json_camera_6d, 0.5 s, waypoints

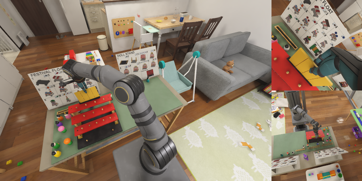R -324 2 658, 15 80 58, -45 -47 76, 2, tips 13 30 105, 18 45 106, 3 44 106. Base. Camera 728, 0 -67 -74
{"arm": {"position": [-0.324, 0.002, 0.658], "rotation": [-0.883, 0.370, -0.288, -0.445, -0.468, 0.763], "gripper": 0.002, "thumb": [0.013, 0.030, 0.105], "index": [0.018, 0.045, 0.106], "middle": [0.003, 0.044, 0.106]}, "base": [0.000, 0.000, 0.000]}

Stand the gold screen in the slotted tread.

{"arm": {"position": [-0.326, 0.003, 0.662], "rotation": [-0.881, 0.371, -0.295, -0.451, -0.464, 0.762], "gripper": 0.000, "thumb": [0.013, 0.036, 0.103], "index": [0.017, 0.042, 0.105], "middle": [0.003, 0.042, 0.105]}, "base": [0.000, 0.000, 0.000]}
